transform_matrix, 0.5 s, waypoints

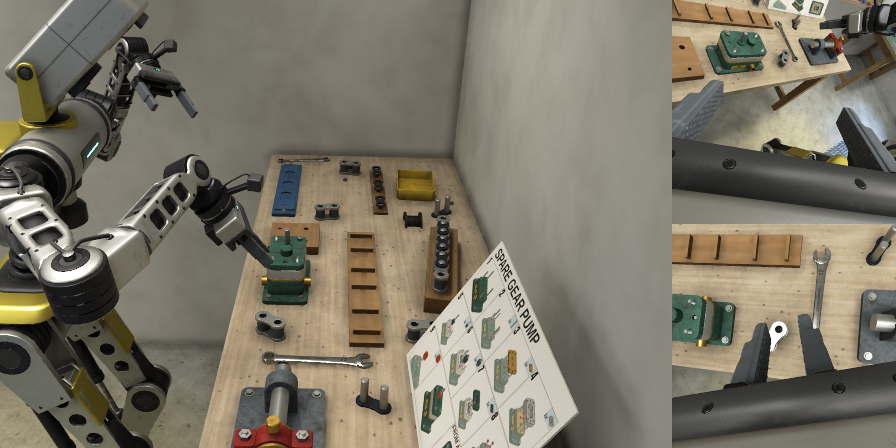R 447 -168 216, 58 14 -81, 23 -97 0, 28. L 220 271 349, 54 -70 -47, -59 -71 37, 110. Base. Camera 519 -1202 826, 5 88 -47, 100 -5 2
right matrix: 0.785 0.229 0.575 0.447 0.185 -0.973 0.136 -0.168 0.591 0.000 -0.806 0.216; gripper: 0.028
left matrix: 0.598 -0.593 0.539 0.220 -0.079 -0.713 -0.696 0.271 0.798 0.374 -0.474 0.349; gripper: 0.110
base: 0.000 0.000 0.000

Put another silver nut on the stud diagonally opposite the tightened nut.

right matrix: 0.780 0.222 0.585 0.438 0.178 -0.975 0.133 -0.311 0.599 0.000 -0.800 0.231
left matrix: 0.598 -0.593 0.540 0.220 -0.079 -0.714 -0.696 0.271 0.798 0.373 -0.474 0.350
